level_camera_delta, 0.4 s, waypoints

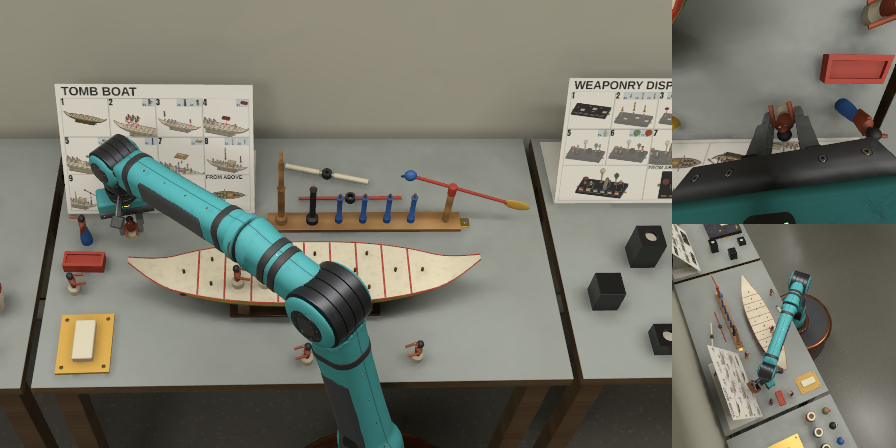R -367 1628 1171, 0 100 0, -97 0 -25, 28. Camera 1696, 4 81 59, 100 -5 0

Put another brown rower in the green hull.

R568460466500444500472
